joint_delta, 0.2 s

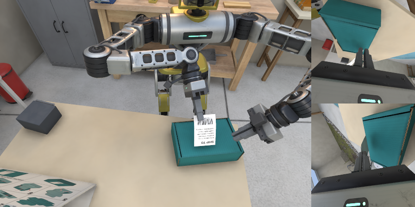R joints 98 31 -94 132 -133 86 10, 431 -41 184, 73 16 -66, -67 -1 -74, 0. L joints 95 42 -98 90 -56 60 -53, 490 82 141, -2 -62 -79, 100 -3 0, 6. Torso joints 333. Base. Camera 785 -211 681, -65 4 -76, 6 100 -1

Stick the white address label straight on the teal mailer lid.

R499484501496501507505499 L500500500500500500500502 B500500500
